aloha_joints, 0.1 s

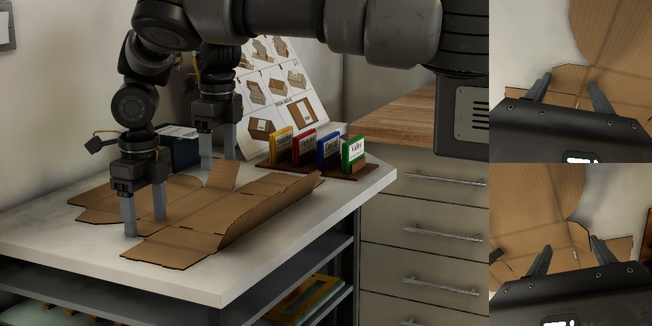R joints 99 -6 -127 53 -62 29 -28, 640 -60 974, 1 1 -100, 2 -100 -1, 72. L joints 95 11 -125 65 -58 20 -30, 631 176 924, 0 -4 -100, 3 -100 4, 72. Torso joints 802. Camera -226 1183 1403, 52 -81 -28, -84 -54 -3
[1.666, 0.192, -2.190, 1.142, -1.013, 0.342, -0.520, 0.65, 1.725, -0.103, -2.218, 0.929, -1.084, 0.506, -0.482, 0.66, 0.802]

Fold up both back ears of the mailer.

[1.659, 0.188, -2.190, 1.122, -1.003, 0.359, -0.532, 0.64, 1.684, -0.158, -2.269, 0.838, -1.076, 0.545, -0.508, 0.30, 0.801]
